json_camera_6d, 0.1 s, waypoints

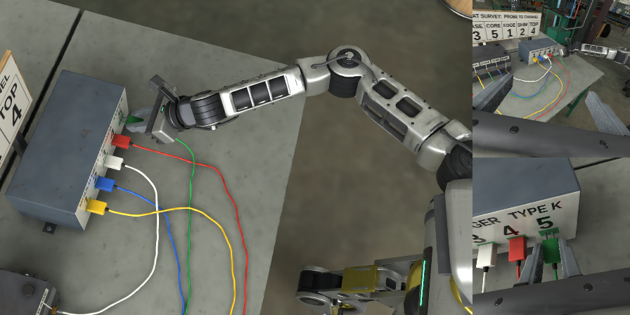R -223 -81 1165, -80 8 59, 23 -88 42, 24. L 92 392 647, -49 -65 59, 87 -40 28, 110. Camera 1108, 11 -41 -91
{"right": {"position": [-0.223, -0.081, 1.165], "rotation": [-0.554, -0.473, -0.685, 0.229, -0.877, 0.421], "gripper": 0.024}, "left": {"position": [0.092, 0.392, 0.647], "rotation": [-0.052, -0.649, -0.759, 0.873, -0.399, 0.281], "gripper": 0.110}}

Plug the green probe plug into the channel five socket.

{"right": {"position": [-0.227, -0.083, 1.164], "rotation": [-0.553, -0.473, -0.686, 0.229, -0.878, 0.421], "gripper": 0.000}, "left": {"position": [0.092, 0.391, 0.647], "rotation": [-0.052, -0.649, -0.759, 0.873, -0.399, 0.281], "gripper": 0.110}}
